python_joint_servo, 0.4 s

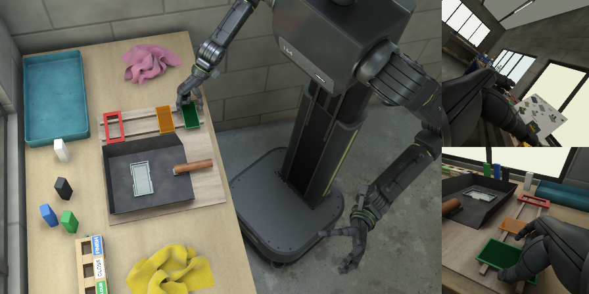R joints -48 33 4 117 18 -20 57, 285 -287 50, 24 47 -85, 89 -45 0, 38, tips 12 5 105, 12 74 105, 5 37 62, -8 34 55, -18 33 50. L joints -46 20 13 118 55 28 48, 353 363 242, 94 -35 1, -33 -91 -26, 81, tips 13 10 103, 18 -89 104, 3 -89 105, -11 -90 102, -24 -88 86. Torso joints 885. Base. Camera 811 451 1344, -34 -37 -86, -77 64 2
right.servo_j([-0.841, 0.574, 0.064, 2.035, 0.311, -0.344, 0.994])
right.gripper.move(0.038)
right.move_thumb(0.012, 0.005, 0.105)
right.move_index(0.012, 0.074, 0.105)
right.move_middle(0.005, 0.037, 0.062)
right.move_ring(-0.008, 0.034, 0.055)
right.move_little(-0.018, 0.033, 0.050)
left.servo_j([-0.804, 0.342, 0.228, 2.067, 0.952, 0.493, 0.837])
left.gripper.move(0.081)
left.move_thumb(0.013, 0.010, 0.103)
left.move_index(0.018, -0.089, 0.104)
left.move_middle(0.003, -0.089, 0.105)
left.move_ring(-0.011, -0.090, 0.102)
left.move_little(-0.024, -0.088, 0.086)
torso.move(0.885)
base.move(0.000, 0.000, 0.000)

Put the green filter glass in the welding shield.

right.servo_j([-0.834, 0.573, 0.060, 2.031, 0.310, -0.346, 0.993])
right.move_thumb(0.012, 0.004, 0.105)
right.move_ring(-0.009, 0.034, 0.055)
right.move_little(-0.018, 0.033, 0.049)
